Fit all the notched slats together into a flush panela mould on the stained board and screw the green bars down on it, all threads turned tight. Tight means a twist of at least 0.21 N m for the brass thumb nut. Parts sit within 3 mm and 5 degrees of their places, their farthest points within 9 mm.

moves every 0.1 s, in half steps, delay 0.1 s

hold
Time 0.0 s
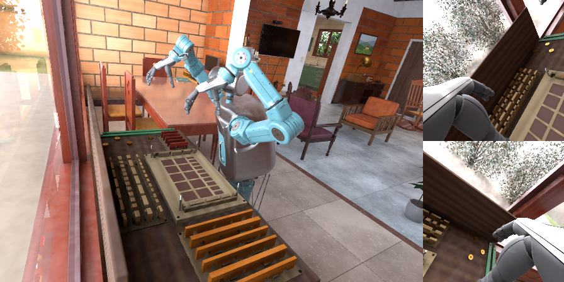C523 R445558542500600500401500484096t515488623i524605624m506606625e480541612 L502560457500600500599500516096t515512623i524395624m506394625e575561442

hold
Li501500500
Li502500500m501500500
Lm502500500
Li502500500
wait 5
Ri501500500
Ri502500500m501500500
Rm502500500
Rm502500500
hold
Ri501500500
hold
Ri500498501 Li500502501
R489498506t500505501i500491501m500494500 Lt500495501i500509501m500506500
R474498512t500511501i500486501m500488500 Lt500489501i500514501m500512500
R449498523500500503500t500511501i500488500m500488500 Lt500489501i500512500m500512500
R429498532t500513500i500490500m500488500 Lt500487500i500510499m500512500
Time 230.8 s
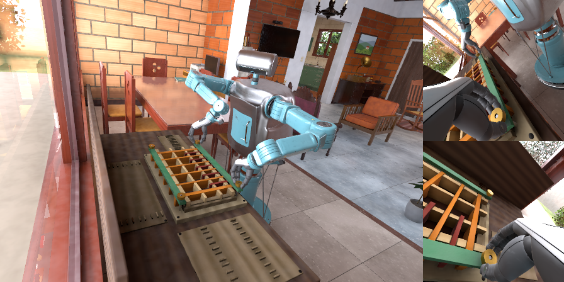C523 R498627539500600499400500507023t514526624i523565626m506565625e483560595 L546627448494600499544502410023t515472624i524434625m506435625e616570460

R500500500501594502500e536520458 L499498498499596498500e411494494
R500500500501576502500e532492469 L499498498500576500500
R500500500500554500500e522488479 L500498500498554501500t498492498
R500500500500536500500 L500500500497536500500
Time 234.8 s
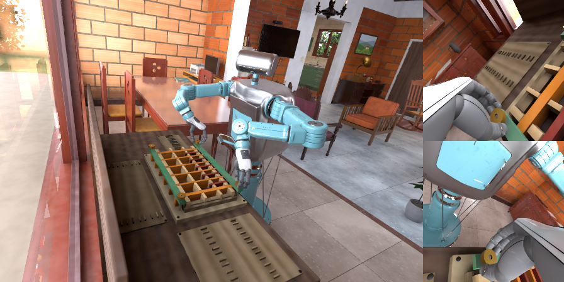C523 R498627539500600500597500478025t515526624i524566626m506566626e474579611 L546627448500600500471500596025t515474625i524435626m507434626e610570459

R498502501500574500500t501509497i499494498m500496497e476488565 L501500502500574500500t501489497i499503498m500505498
R498502501500598500500t502510497 L501500502500598500500t500492498m500503499
R498500501498598501500m500495498 L500500500500598500500
R498500501500588500500t501508499 L500500500500588500500t499492498m500504498
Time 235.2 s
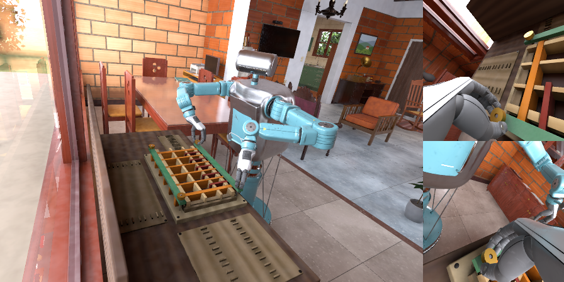C523 R498627539500600501575501434023t515528624i524566625m507566625e470577623 L546627448500600500520499598023t516472624i524434625m507435625e623571462

R500500500499584498500 L500498500501582502500t499491498i499505499m500505498
R501500502500582500500e498476517 L502500499501582502500t499490498
R500500503500580500500 L502500499500582500500
R501502502500582500500 L500500500498582501500e521502512
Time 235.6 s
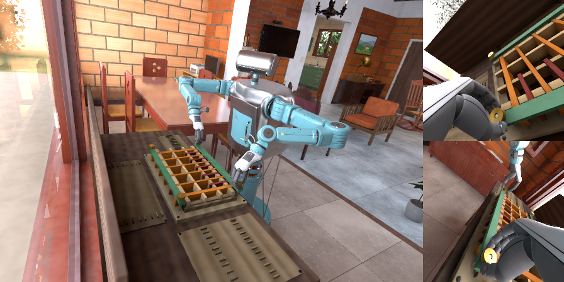C523 R498627539500600501522501402023t515528624i524566625m507566625e468570630 L546627448501600501574499567023t516472624i524434625m507435625e637571468

R500502500498584501500 L500500500500582500500t498491498
R500500500498584501500 L500500497500582500500
R500500500500586500500 L500500497500586500500
R500500500500590500500 L499500498500590500500
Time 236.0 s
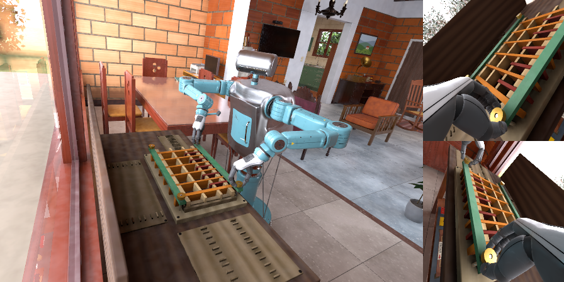C523 R498627539500600500463500407023t515528624i524566625m507566625e469571625 L546627448501600500599499514023t516472624i524434625m507434625e638571469

R500502500500594500500e528508420 L499500498500594500500
R500502500500602500500 L499500498500604500500
R500500500501610502500e547482405 L499500498500612500500
R500500500501614502500t502508498e554458405 L499500498500614500500
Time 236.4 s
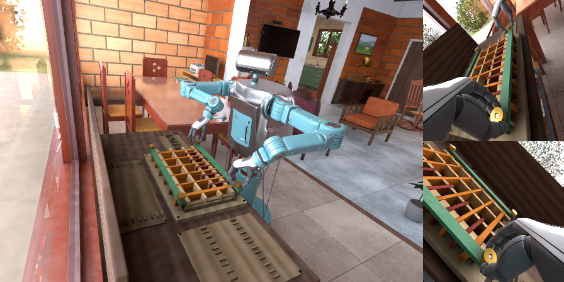C523 R498627539501600500412501452023t515528624i524566625m507566625e474574609 L546627448500600500585499448023t516472624i524434625m507434625e627571464

R500500500501614502500e555480420 L500500500500614500500e393492473
R499500498500614500500e552494432 L500500500499616498500
R500500500500608500500e548482444 L499500498499610498500
R500500500500590503500e539476459 L500500500499592498500
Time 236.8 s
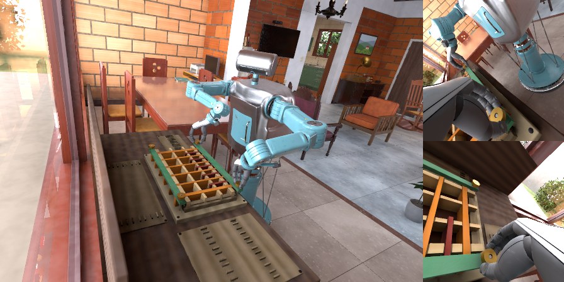C523 R498627539501600500406501533023t515527624i524566625m507565625e485570592 L546627448499600500519500402023t516472624i524434625m507434625e606570459

R500500500500568503500e529482471 L500500500499572498500
R499500498500546500500 L500498500498550497500t497491498
R499500498500528500500e510496493 L500498500498530497500
R500500500500512500500
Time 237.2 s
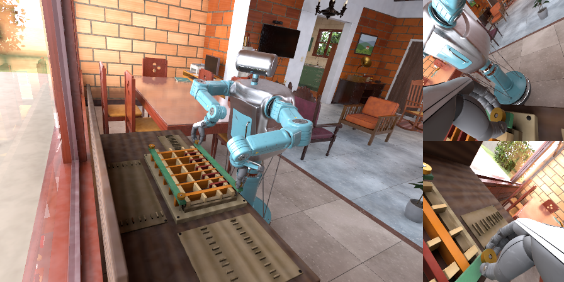C523 R498627539500600500436500577023t515527624i524566625m507565625e492566585 L546627448499600500466500406023t515472624i524434625m507434625e594569458

hold
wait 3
L497498500
hold
hold
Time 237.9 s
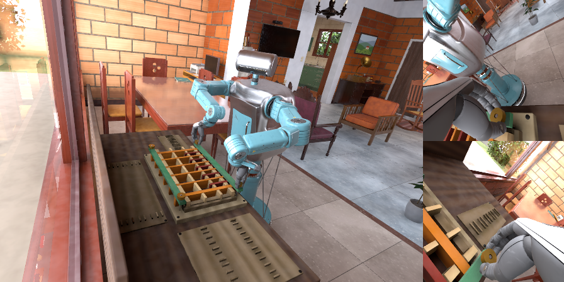C523 R498627539500600500440500580023t515527624i524566625m507565625e492566585 L546627447500600500461500408023t514472624i524434625m507434625e593569459

R500500500500496500500t501506498i500497499m500498499 L497498500500498500500t499494498i500504499m500504499
R500500500500492500500t500501500i500499500m500499500 L497498500500492500500t500499500i500501500m500501500
R498500501500488500500t500499500i500501500m500501500 L497498500500486500500t500501500i500499500m500499500
R498500501500480500500t500498500i500501500m500501500 L498500501501480502500t500502500i499499500m500499500
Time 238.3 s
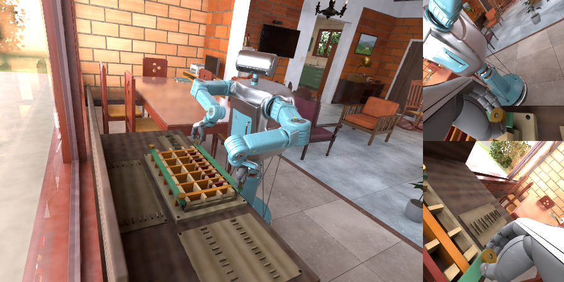C523 R498627539500600500437500577025t515527624i524567625m507566625e492566585 L546627447500600500464500407024t514472625i524433626m507433626e593569459

R500500500500460500500t500498500i500502500m500502500e487504512 L500500500500460500500t500502500i499498500m500498500
R500500500500438500500t500498500i500503500m500503500 L502500499500438500500t500503500i500498500m500498500
R500500500500416500500t500497500m500504500e466506535 L502500499500416500500t500504500i500496500m500496500
R498500501500402500500i500502500e455510551 L502500499500402500500
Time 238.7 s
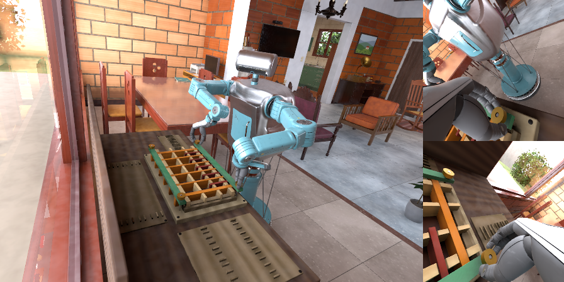C523 R498627539500600500414500551029t515524624i524569625m507568625e489565588 L545627447500600500499500400030t514475625i524430626m507431626e598570458

R500500500500396500500 L501500502500394500500t501502500i500499500
R501500502500394500500i500501500 L501500502501394502500
R501500502502394499500 L503500500501394502500m499500500
R498500501502396499500 L502500499501394502500
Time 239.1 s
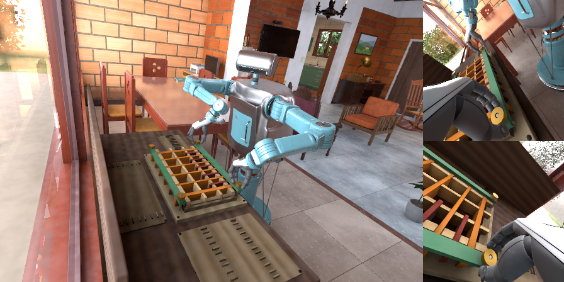C523 R498627539500600500403500476033t515522624i524571625m507571625e480564599 L546627447501600500569499427034t515477625i524429626m507428626e618570461

R498500501500398500500 L501500502500396500500
R498500501499402498500e467492587 L501500502500402500500e567506533
R498500501499408498500 L500498503500408503500
R498500501500414500500 L498500501501414502500
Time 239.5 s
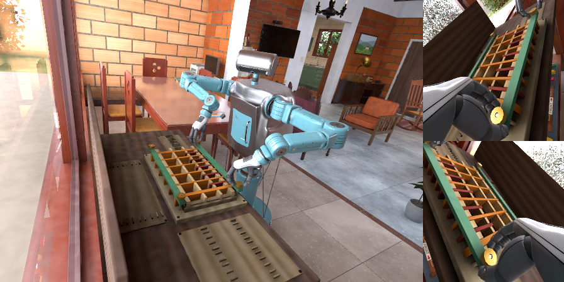C523 R498627539500600500444500417034t515522624i524571625m507571625e472562617 L546627447501600500600499493034t515478625i524429626m506428626e634571467

R498502501502418499500 L501502502500418500500
R497502500502424499500e495482531 L500500500500422500500
R499500498499428498500 L500500500500426500500
R499498498499430498500 L499498498501428502500
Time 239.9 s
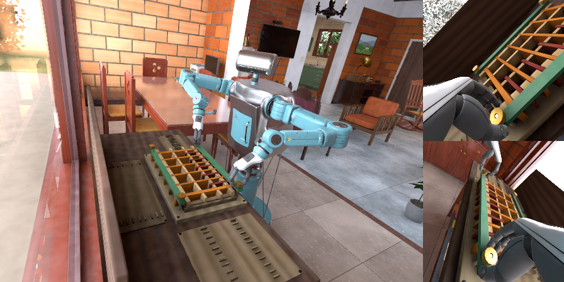C523 R498627540500600501500501400034t515522624i524571625m507571625e469560627 L546627448501600500587499549034t515478625i524429626m506428626e639571470

R498498497500430500500 L497498500500430503500
R499500498500430500500e495560496 L499500498500430500500
R502500499500426500500e497596490 L499502498500426500500
R500502500500414500500e508594467 L497500500500414500500
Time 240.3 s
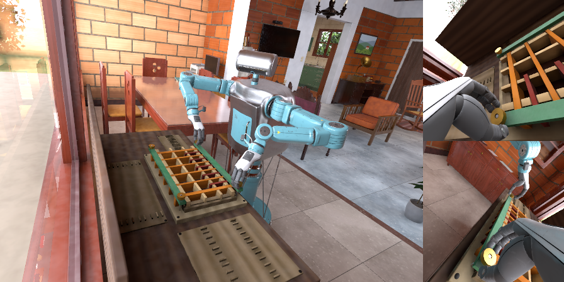C523 R498627539500600501549500413034t515522624i524571625m507571625e469564628 L546627448500600500551500586034t515478625i524429626m506428626e633571466

R500500500500404500500 L498500501500404500500
R502500499500408500500 L500500500500410500500
R502500499500424500500t500504500i500497500m500497500 L500502500500424497500t500496500i500505500m500505500
R500500500498446501500t500505500i500495500m500495500 L500500500500446497500t500495500i500506500m500506500e442494488
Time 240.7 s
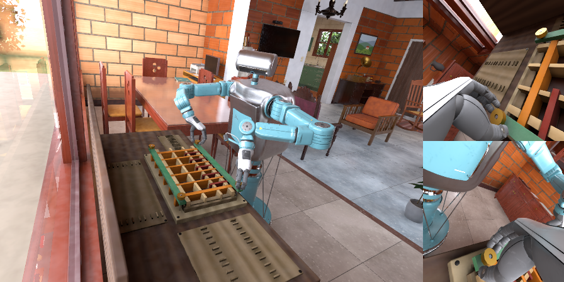C523 R498627539500600500592500460034t515522624i524571625m507571625e472578618 L546627448499600500489500599034t515477625i524429626m506428626e617571460

R500500500498466501500t500505500i500495500 L498500501500466500500t500495500i500506500m500506500
R500500500501488502500t500504500i500495500m500495500 L500500500500488500500t500495500i500507500m500506500
R500500500501506502500t500501500i500495500m499500500 L500500500502506499500t500500499i500504500m500502499
R498500501500526500500t500502500i500499500m500499500 L501500502500526500500t500496499i499503499m500503498
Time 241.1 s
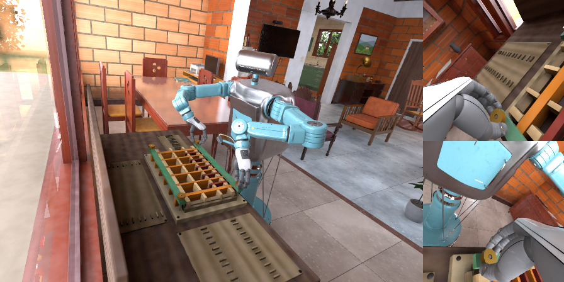C523 R498627539500600500598500479025t515526625i524566626m507566626e474579611 L545627448500600500470500595024t515474625i524435626m506434627e609570459

R498502501500546500500t500506498i499498499m500498499e483494545 L501502502500548500500t501491497i499503498m500504497
R498502501501576502500t501510497i499496498m500495498 L501500502500576500500t500489498i499504498m500505498
R498500501501598502500t501510497i499495498 L500500500500598500500i499505498
R498500501498598501500t501508499e482466566 L502500499500598500500t499490498
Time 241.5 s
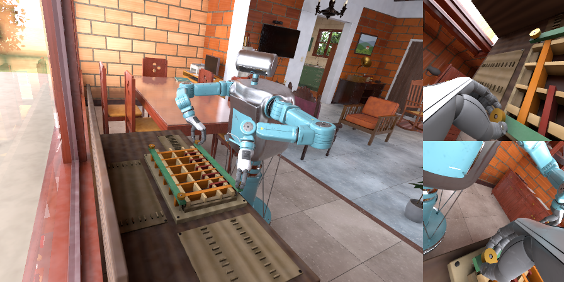C523 R498627539499600501580501440023t515528624i524566625m506566625e471578619 L546627448500600500512500599023t516473624i524435625m506434625e618570461

R500500500497588500500t501508498 L502500499500588500500
R500500500499582498500 L502500499501582502500
R501500502500582500500e496482515 L502500499501582502500
R501500502500582500500 L502500499501582502500
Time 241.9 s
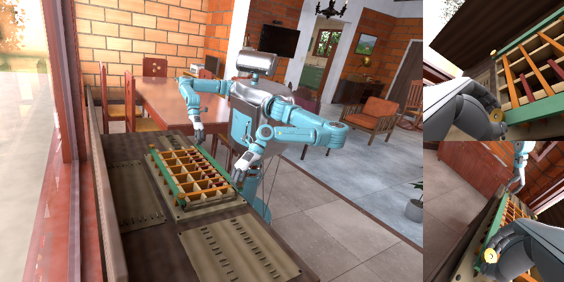C523 R498627539500600501528501404023t515528624i524566625m506566625e468571630 L546627448501600501569499572023t516473624i524435625m506434625e634571467

R500500500500582500500 L500500497498582501500
R500500500500584500500 L502500496498584501500
R500500500498586501500 L502500496501584502500
R499500498498586501500 L499500496501586502500
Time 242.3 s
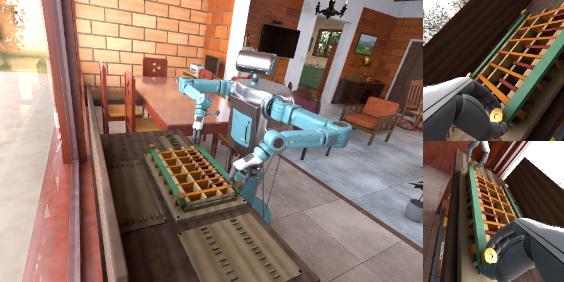C523 R498627539500600501468501405023t515529624i524566625m506566625e469571627 L546627448501600500598499520023t516473624i524435625m506434625e639570469

R499500498500588500500e520506430 L499498496501588502500
R499500498500594500500 L499498496500594500500
R500500500500604500500e538508410 L498500497498604501500t497490498i499506499
R500500500500612500500e547480405 L498500497501612502500e408496466
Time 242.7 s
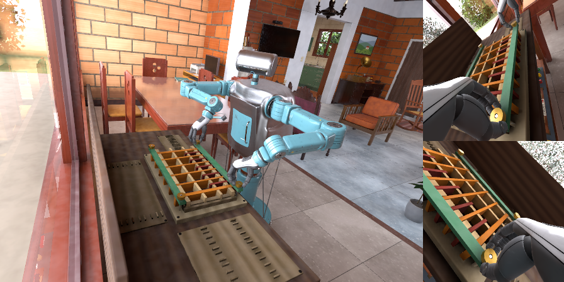C523 R498627539500600500416500445023t515528624i524566625m506566625e473574613 L546627448501600500589499455023t517472624i524435625m506434625e631571465

R499500498501614502500e552462409 L498500497501614502500
R499500498501614502500t502509498e553484421 L498500497500614500500
R500500500500614500500e551492435 L496500498500614500500
R500500500500606500500e546480448 L494500499500608500500
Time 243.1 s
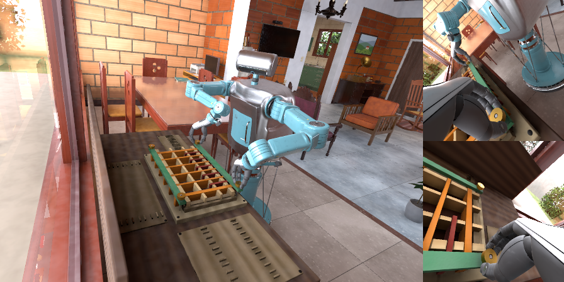C523 R498628539500600500403500526023t515528624i524565625m506566625e483570595 L546627448500600500527500404023t516472625i524434626m506434625e611570459

R500500500501588502500e539474461 L497500500500590500500
R499498498498566501500e527484473 L497500500499568498500
R497498500498544501500 L496500501499546498500
R498500501500526500500e508496491 L497500500500528500500
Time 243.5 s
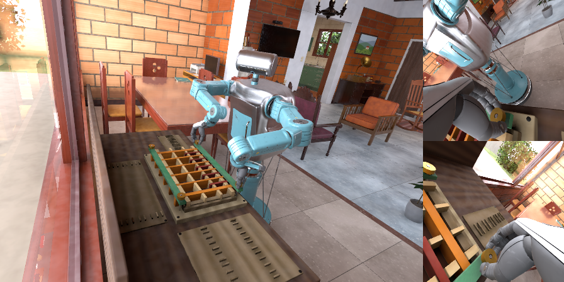C523 R498627539500600500434500575023t515528624i524566625m506566625e491566586 L546627448500600500469500405023t515472625i524434626m506434625e595570458

L497500500500514500500
hold
hold
R500500500500496500500t501506499i499497499m500498499 L497500500500496500500t499495498i499504499m500503499
